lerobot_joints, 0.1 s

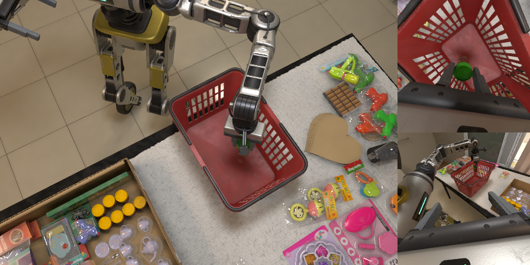R joints 67 30 -13 127 -66 89 -3, 280 -55 506, -4 89 -45, 99 10 11, 110. L joints 61 89 -54 91 -98 90 -1, 388 557 254, 13 13 -98, -3 -99 -13, 42. Torso joints 431. Camera 731 509 1241, -33 -9 -94, -28 96 0
{"right_j1.pos": 67.1, "right_j2.pos": 29.8, "right_j3.pos": -13.1, "right_j4.pos": 126.9, "right_j5.pos": -66.5, "right_j6.pos": 89.1, "right_j7.pos": -2.8, "right_grip.pos": 100, "left_j1.pos": 61.4, "left_j2.pos": 88.8, "left_j3.pos": -54.0, "left_j4.pos": 90.9, "left_j5.pos": -98.0, "left_j6.pos": 90.2, "left_j7.pos": -1.0, "left_grip.pos": 38, "t1.pos": 431.3}

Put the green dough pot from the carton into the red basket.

{"right_j1.pos": 67.1, "right_j2.pos": 29.8, "right_j3.pos": -13.1, "right_j4.pos": 126.9, "right_j5.pos": -66.5, "right_j6.pos": 89.1, "right_j7.pos": -2.8, "right_grip.pos": 100, "left_j1.pos": 57.5, "left_j2.pos": 84.3, "left_j3.pos": -56.7, "left_j4.pos": 81.8, "left_j5.pos": -95.5, "left_j6.pos": 88.3, "left_j7.pos": -3.7, "left_grip.pos": 33, "t1.pos": 431.3}
